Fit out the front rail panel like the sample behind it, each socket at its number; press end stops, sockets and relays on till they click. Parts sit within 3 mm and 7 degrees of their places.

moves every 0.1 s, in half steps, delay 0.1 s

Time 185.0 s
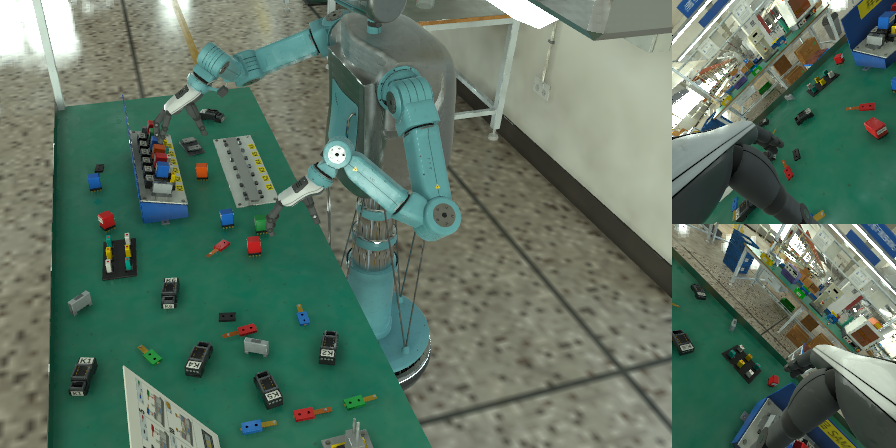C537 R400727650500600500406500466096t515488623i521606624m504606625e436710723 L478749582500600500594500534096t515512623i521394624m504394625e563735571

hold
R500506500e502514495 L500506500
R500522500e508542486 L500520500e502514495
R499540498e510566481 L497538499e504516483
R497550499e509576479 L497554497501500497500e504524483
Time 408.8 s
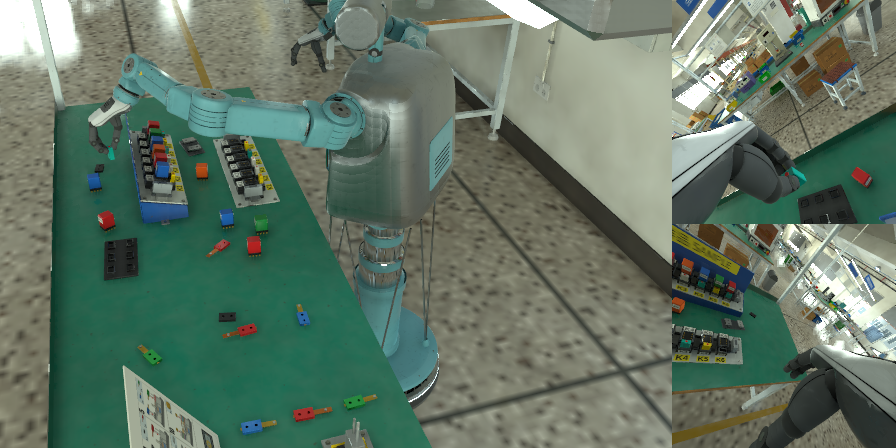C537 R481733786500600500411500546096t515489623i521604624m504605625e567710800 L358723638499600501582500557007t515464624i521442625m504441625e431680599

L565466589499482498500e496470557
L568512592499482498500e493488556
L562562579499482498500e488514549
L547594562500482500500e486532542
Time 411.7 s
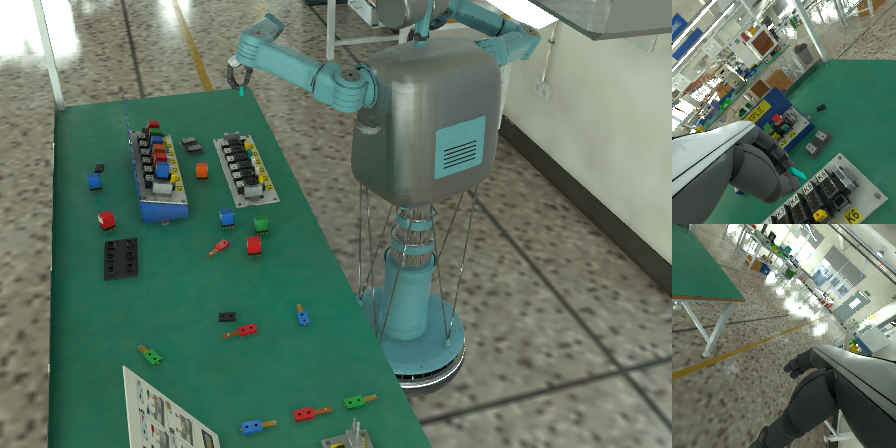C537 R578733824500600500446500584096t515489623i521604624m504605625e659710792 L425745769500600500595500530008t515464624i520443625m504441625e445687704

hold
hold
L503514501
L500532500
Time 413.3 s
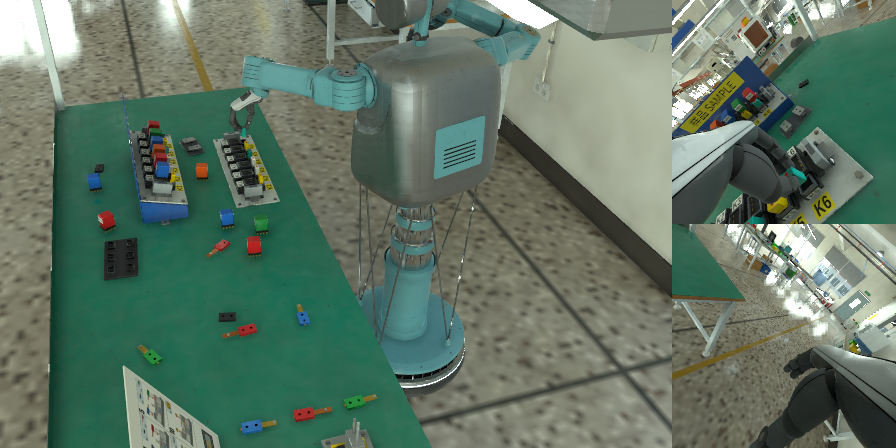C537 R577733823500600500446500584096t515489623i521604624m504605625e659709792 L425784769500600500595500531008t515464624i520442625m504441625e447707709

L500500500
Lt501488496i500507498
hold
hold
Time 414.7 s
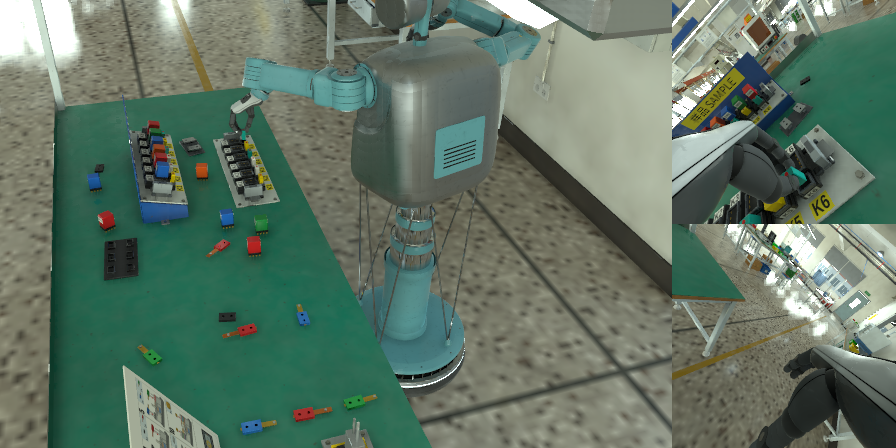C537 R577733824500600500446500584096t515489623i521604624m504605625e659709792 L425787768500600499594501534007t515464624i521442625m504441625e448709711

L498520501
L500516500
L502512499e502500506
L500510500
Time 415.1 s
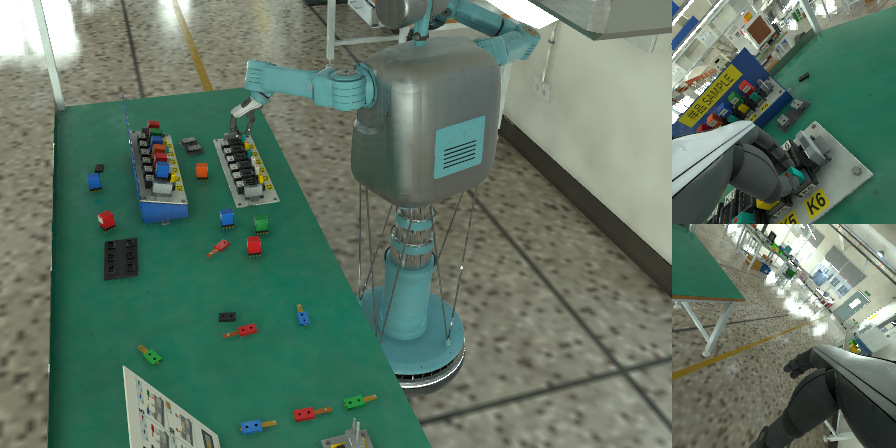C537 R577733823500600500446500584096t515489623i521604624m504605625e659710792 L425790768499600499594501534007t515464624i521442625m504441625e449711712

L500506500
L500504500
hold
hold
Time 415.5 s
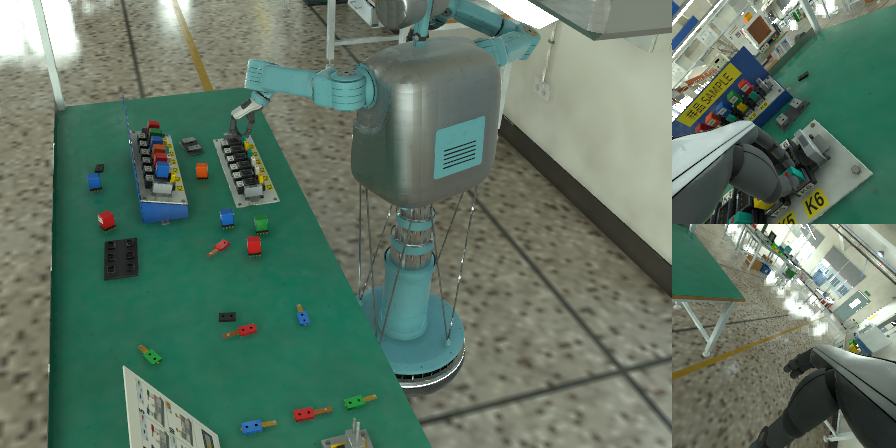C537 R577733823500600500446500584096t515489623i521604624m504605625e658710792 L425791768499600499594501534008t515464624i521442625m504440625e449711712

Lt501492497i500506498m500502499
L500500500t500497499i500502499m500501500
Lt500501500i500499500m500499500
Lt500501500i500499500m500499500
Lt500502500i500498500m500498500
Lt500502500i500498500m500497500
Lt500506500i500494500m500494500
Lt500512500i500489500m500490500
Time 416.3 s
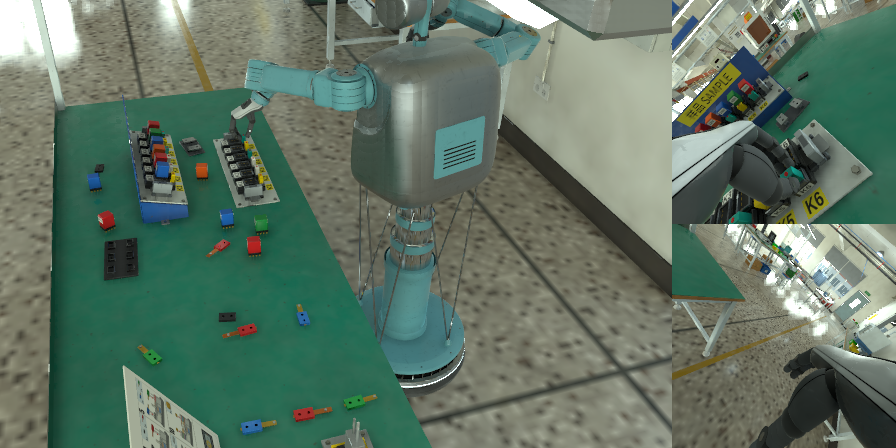C537 R577733823500600500446500584096t515489623i521604624m504605625e658710792 L425791768499600499594501534013t515467624i521439625m504438625e449711712

Lt500515501i500486500m500487500
Li500489500
hold
hold
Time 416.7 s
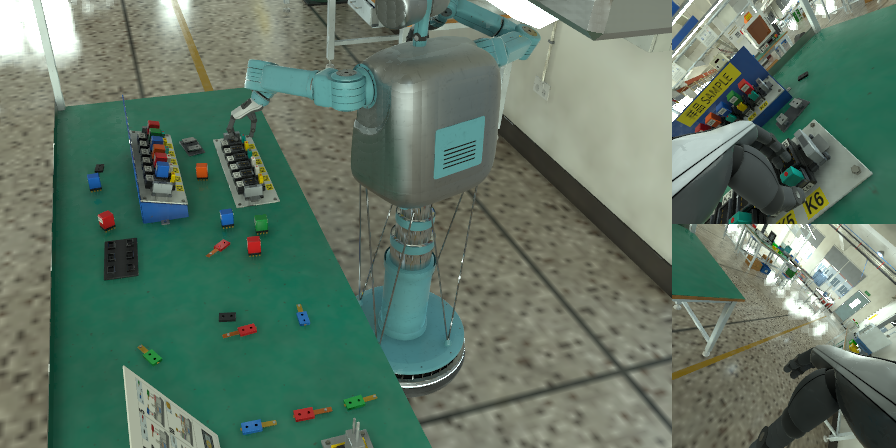C537 R577733823500600500446500584096t515489623i521604624m504605625e658710792 L425791768499600499594501534041t515481625i521425625m504425625e449711712

hold
L500480500
L500456500500502500500t500505500i500495500m500495500
L497430497500520500500t500511500i500489500m500489500
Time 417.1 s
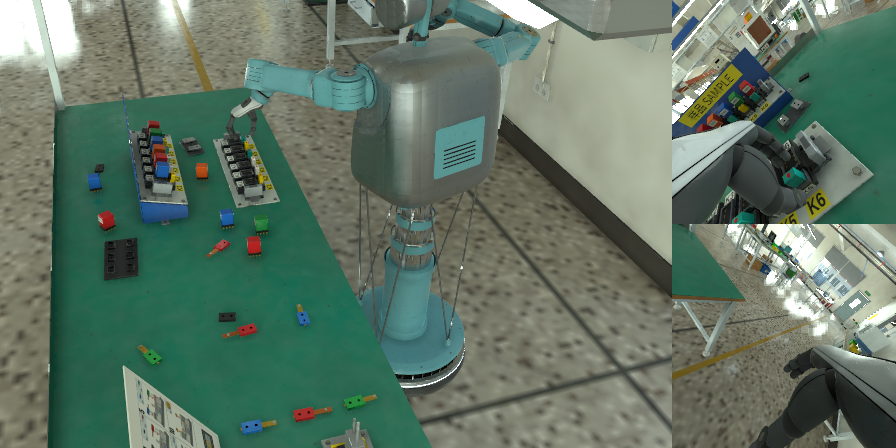C537 R577733824500600500446500584096t515489623i521604624m504605625e658710792 L425786768499600499594501533045t515483625i521423625m504423626e448709711

L493416492500538500500t500513500i500487500m500487500
L484406485500552500500e460432427
L475406477500558500500e462436416
L467414470499560498500e465450402
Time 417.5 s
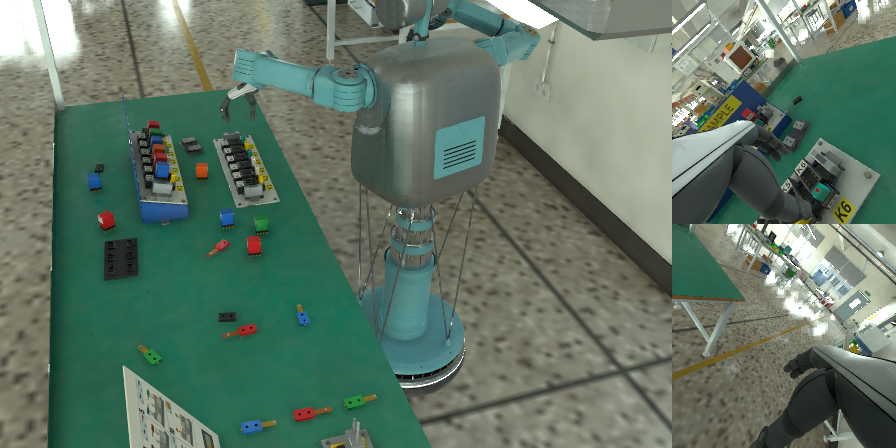C537 R577733823500600500446500584096t515489623i521604624m504605625e659710792 L422767765498600499600502499070t515495625i521411625m504410626e440696697

L461424463499562498500e472462391
L452432458500562500500
L447440456500560500500
L446450452499560498500
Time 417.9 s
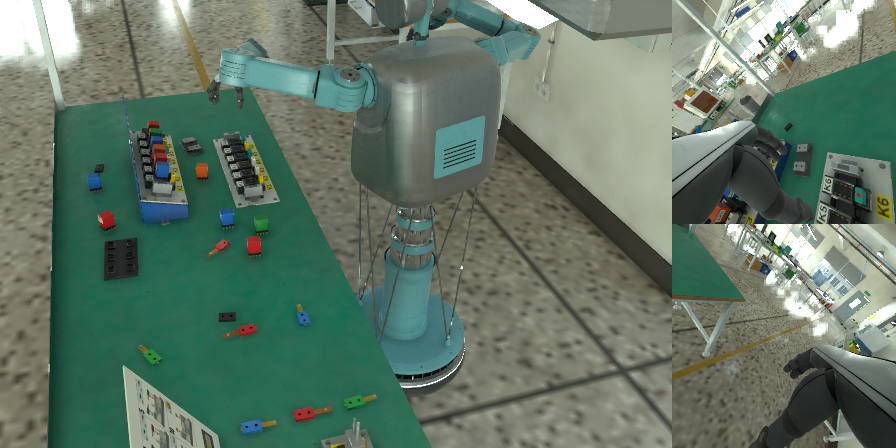C537 R577733823500600500446500584096t515489623i521604624m504605625e659709792 L412753757499600500590501456071t515496625i521410625m504410626e435690674

L441456450499562498500
L437462445499562498500
L433468442500562500500
L431472440500562500500
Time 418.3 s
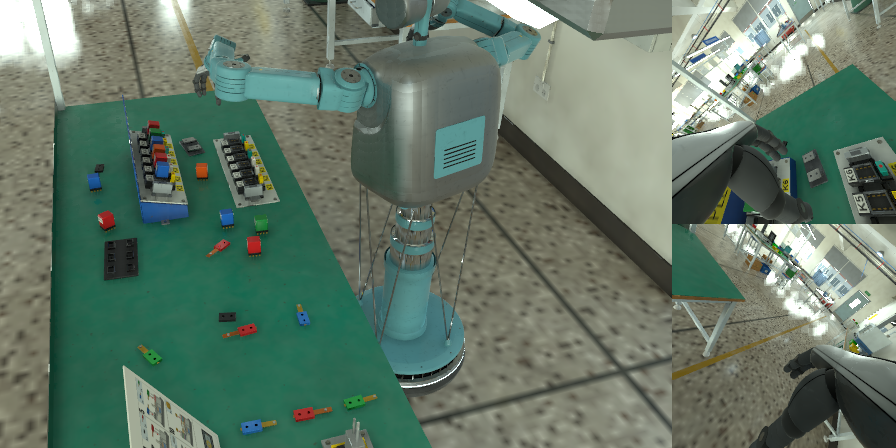C537 R577733823500600500446500584096t515489623i521604624m504605625e659709792 L399744746500600500562500421071t515496625i521410625m504410626e436692657

L428478439500560500500
L431484442500554500500
L441488450500546500500
L456494461500534500500
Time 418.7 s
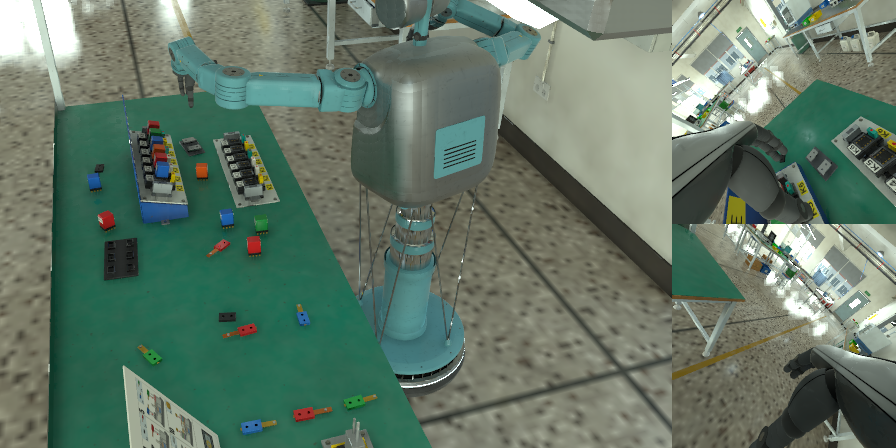C537 R577733823500600500446500584096t515489623i521604624m504605625e659709792 L385740734500600500527500404071t515496625i521410625m504410626e436694656

L471498473501524502500
L484500485499512503500
L494498496498504501500
L500500500
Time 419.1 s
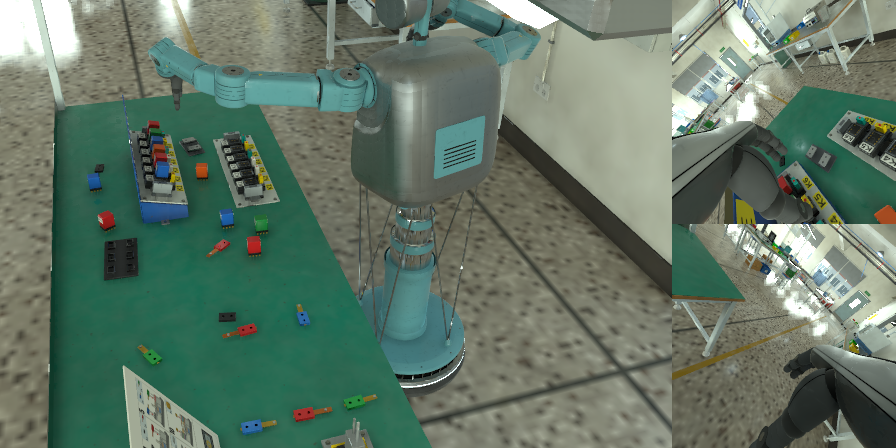C537 R577733823500600500446500584096t515489623i521604624m504605625e659709792 L381740730500600501517501401071t515496625i521410625m504410626e435694658

hold
hold
hold
B501501501
B505505504
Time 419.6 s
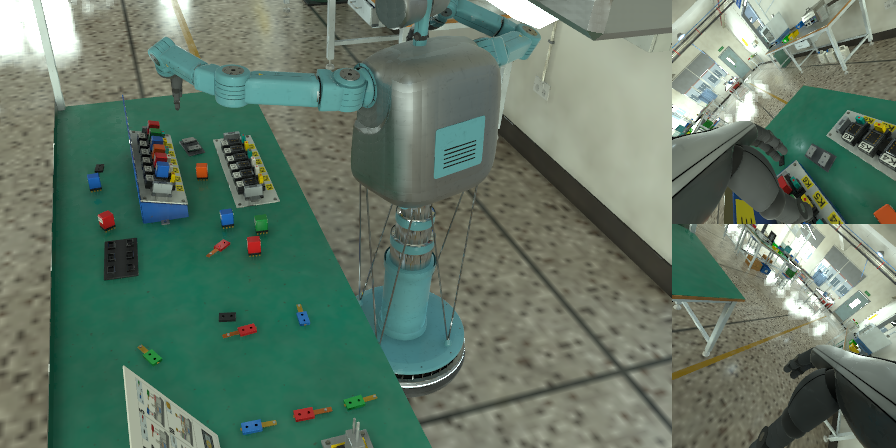C537 R577733824500600500446500584096t515489623i521604624m504605625e658709792 L381740730500600500517500401071t515496625i521410625m504410626e435694659

B513513510
B523522516
B531530522
B538537527
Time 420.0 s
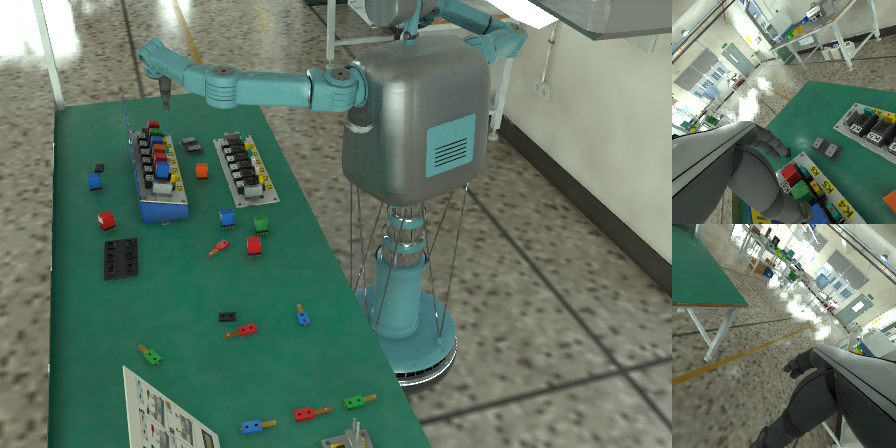C537 R563733826500600500443500582096t515489623i521604624m504605625e648709796 L370740725500600500520500402071t515496625i521410625m504410626e429694656

B542541530
B543542531
B542542531
B540540530
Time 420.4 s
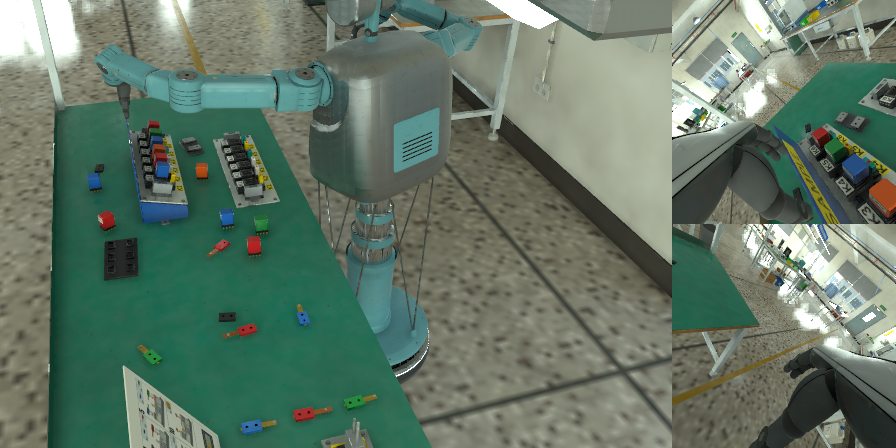C537 R519733830500600500435500576096t515489623i521604624m504605625e604709810 L338740710500600500531500405071t515496625i521410625m504410626e402694647

B536535526
B529528521
B521520516
B512512509
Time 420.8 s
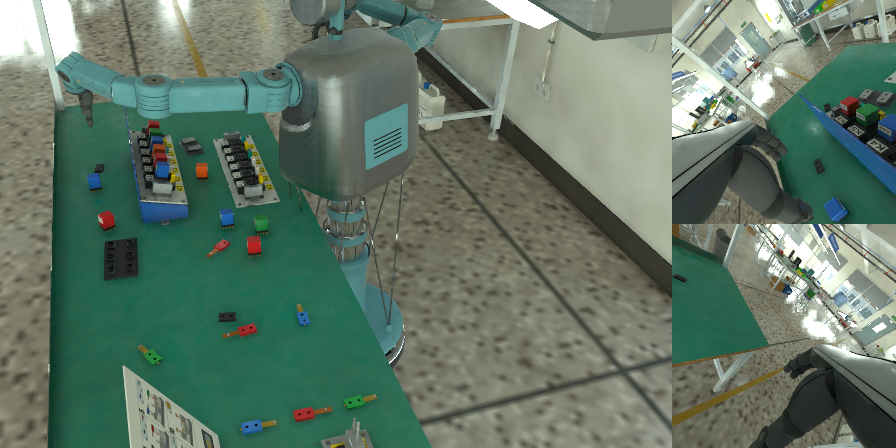C537 R490733830501600500430500571096t515489623i521604624m504605625e577709817 L318740698500600500537500407071t515496625i521410625m504410626e387694639

hold
hold
hold
hold
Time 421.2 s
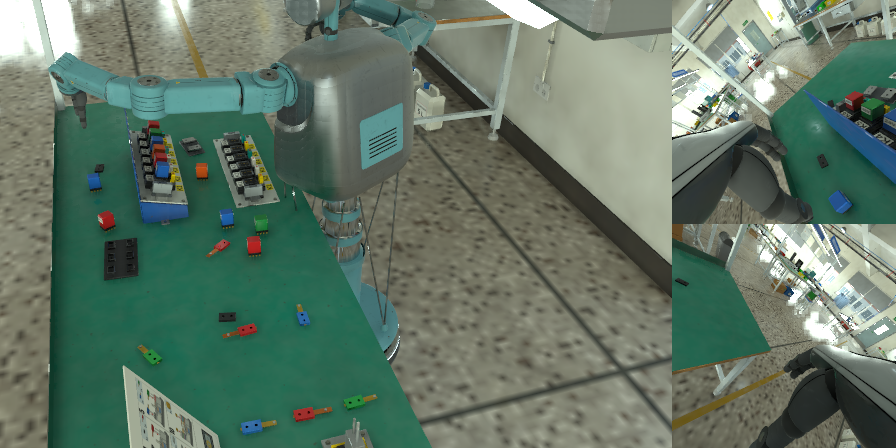C537 R490733830500600500429500571096t515489623i521604624m504605625e575709817 L318740697500600500537500407071t515496625i521410625m504410626e386694639

hold
hold
hold
hold
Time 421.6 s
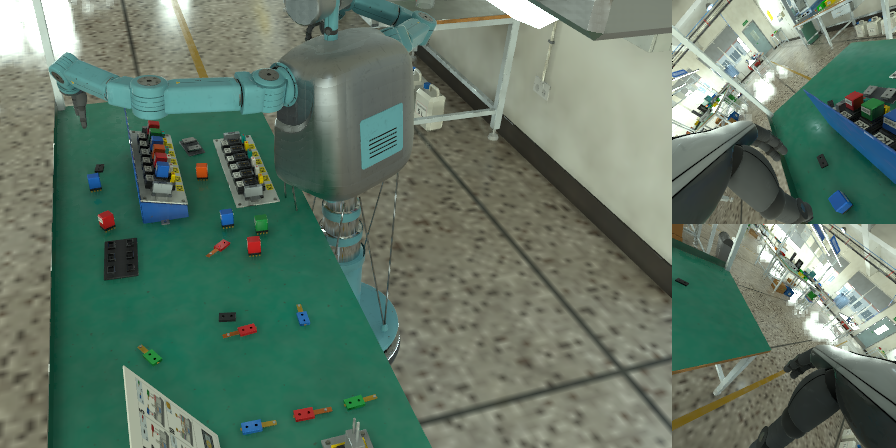C537 R489733830500600500429500571096t515489623i521604624m504605625e575709817 L318740697500600500537500407071t515496625i521410625m504410626e386694639

hold
L500516500
L501532502
L501552502
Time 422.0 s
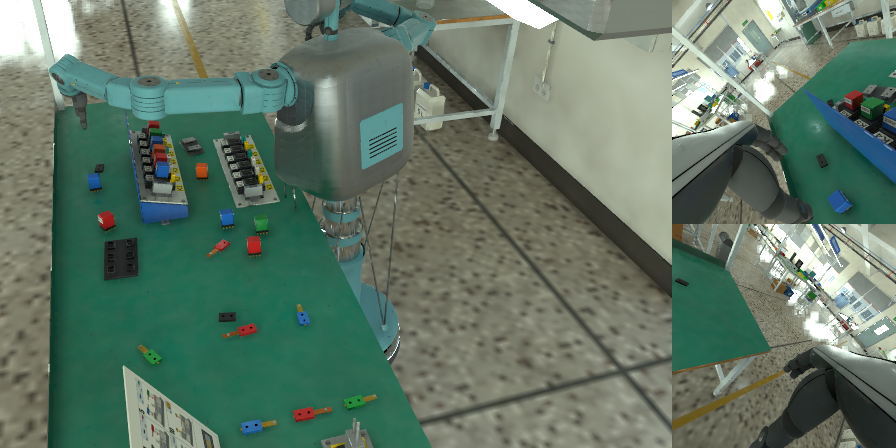C537 R489733830500600500429500571096t515489623i521604624m504605625e575709817 L317743697500600500537500407071t515496625i521410625m504410626e386695639

L498566501
L498578501
L499586503
L501588502
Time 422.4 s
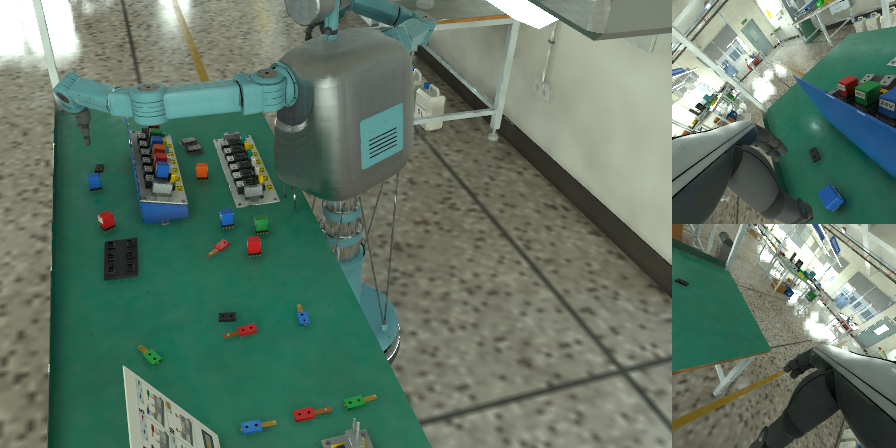C537 R489733830500600500429500571096t515489623i521604624m504605625e575709817 L317759697500600500537500407071t515496625i521410625m504410626e385701640

L500588500
L500578500
L501566502e496522518
L501548502
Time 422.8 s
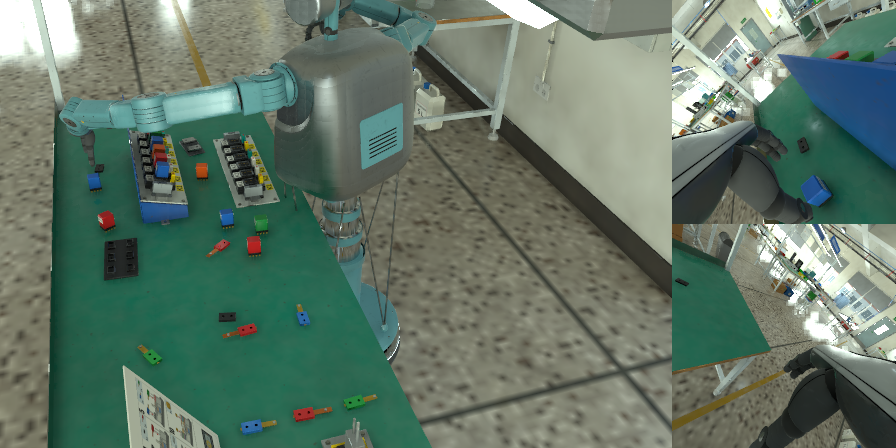C537 R489733830500600500429500571096t515489623i521604624m504605625e575709817 L317776697500600500537500407071t515496625i521410625m504410626e384707643

L498532501
L498516501
hold
hold
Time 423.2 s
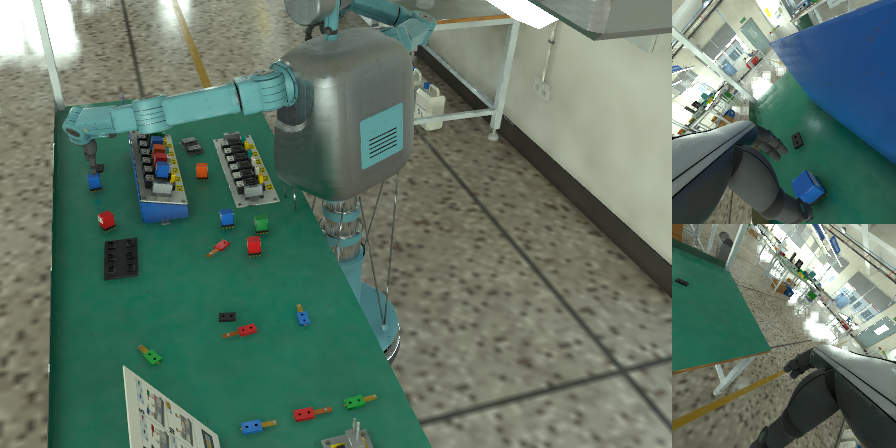C537 R489733830500600500429500571096t515489623i521604624m504605625e575709817 L317780698500600500537500407071t515496625i521410625m504410626e384709645

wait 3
L503500501
hold
L500500500
hold
hold
L497520499t500499500i500503500m500503500
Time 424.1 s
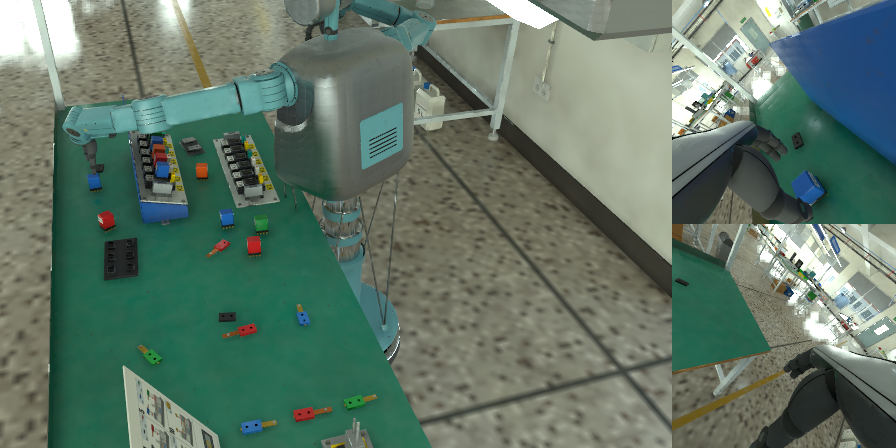C537 R489733830500600500429500571096t515489623i521604624m504605625e575709817 L317780698500600500537500407071t515496625i521410625m504410626e384709645

L495542498499502498500t500493500i500509500m500508500
L495556498t500490500i500506500m500511500
L498554501t500490500i500505500m500505500
L500538500t500498500i500504500m500504500
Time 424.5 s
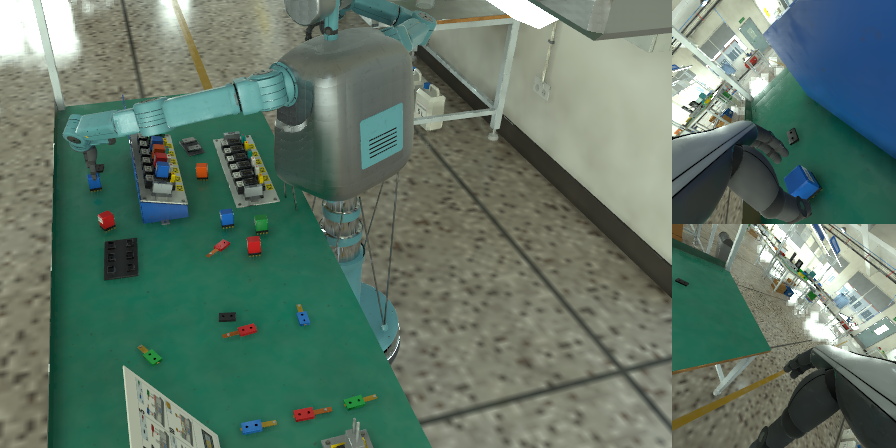C537 R489733830500600500429500571096t515489623i521604624m504605625e575709817 L316789697501600500537499407056t515489625i521417625m504418626e384716651

L500520500t500498500i500504500
L500508500i500502500m500503499
Lt500500499i500501500m500501500
Lt500499500i500502500m500501500
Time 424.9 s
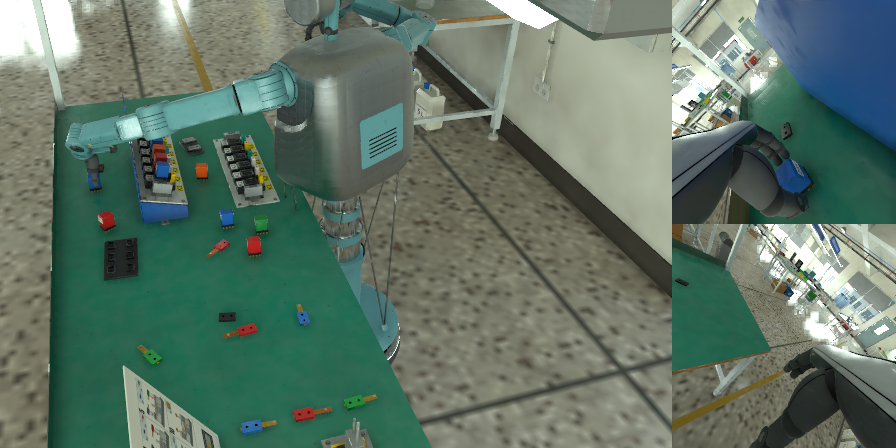C537 R489733830500600500429500571096t515489623i521604624m504605625e575709817 L317793697501600500537500407050t515486625i521420625m504421625e384718653

Lt501494499i500505500m500502500
Lt500499500i500501500m499500500
L497502499t500496500i500504500m500505500
L497502499501500502500t500492500i500508500m500510500
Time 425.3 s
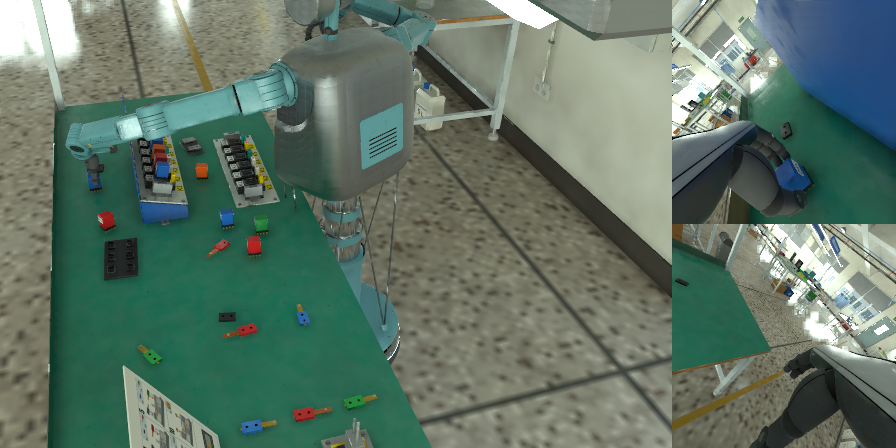C537 R489733830500600500429500571096t515489623i521604624m504605625e575709817 L316793697501600500537500407046t515484624i521423625m504422625e384718653

L498502501t500489500i500512500m500512500
Lt500489500i500512500m500512500
L500502500t500491500i500505500m500505500
Lt500498499m500501499
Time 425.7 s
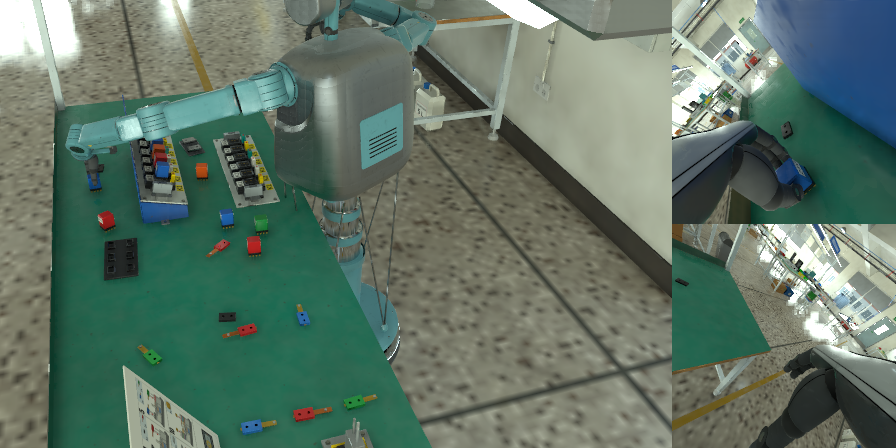C537 R489733830500600500429500571096t515489623i521604624m504605625e575709817 L316793697500600500537500407026t515475625i521434626m504434626e384718653

Lt501490497i500506498m500502498
Lt502483494i499512496m500506497
Lt502480494i499513495m500507497
Lt502480495i499514496m500508498
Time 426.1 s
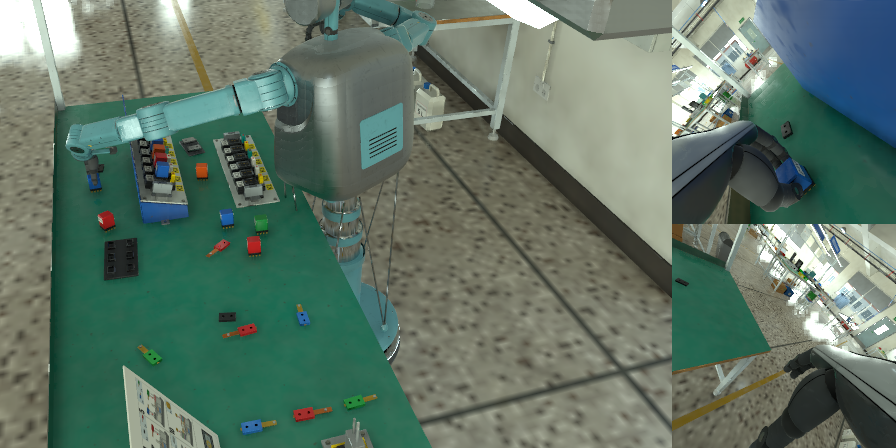C537 R489733830500600500429500571096t515489623i521604624m504605625e575709817 L316793697500600500537500407025t515474624i521434625m504434625e384718653

hold
L500488500t501480494
L500468500
L500440500
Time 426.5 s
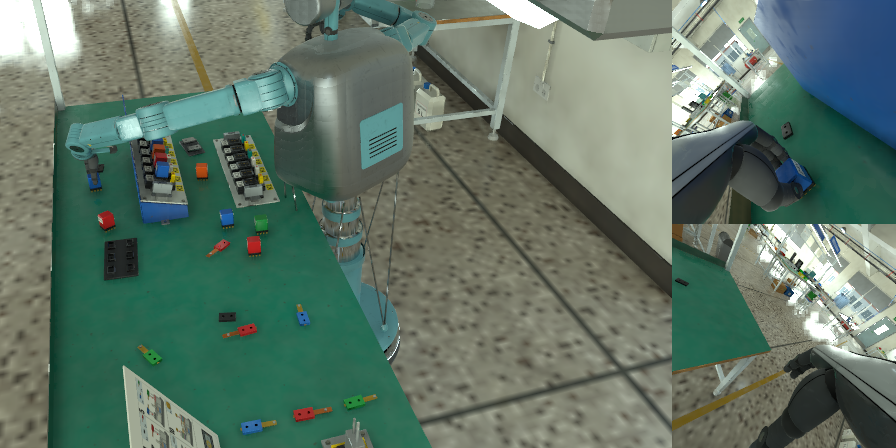C537 R489733830500600500429500571096t515489623i521604624m504605625e575709817 L316791697500600500537500407024t515474624i521435625m504434625e384716651

L501416504500502500500e496446467
L503396509500504500500
L506382515499506498500
L511376524499506498500
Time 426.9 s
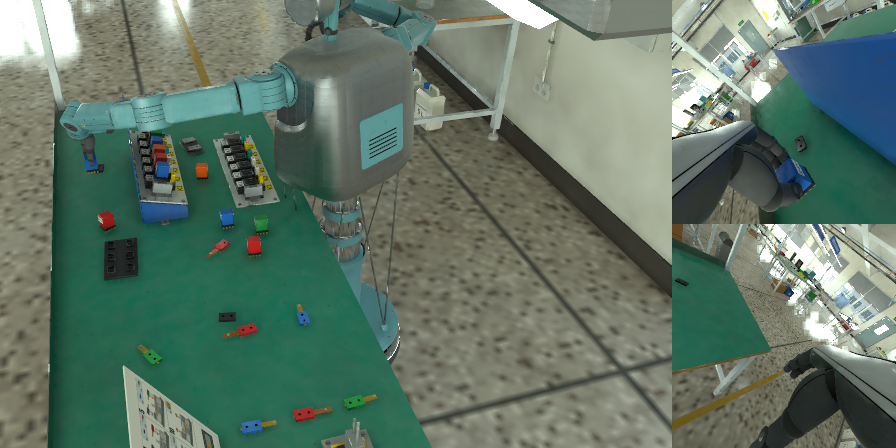C537 R489733830500600500429500571096t515489623i521604624m504605625e575709817 L317770699500600500534500406024t515474624i521434625m504434625e384705644

L516378532500506500500
L527384543500508500500e502452495
L537392554500508500500e499456503
L551404562502508499500e502462499
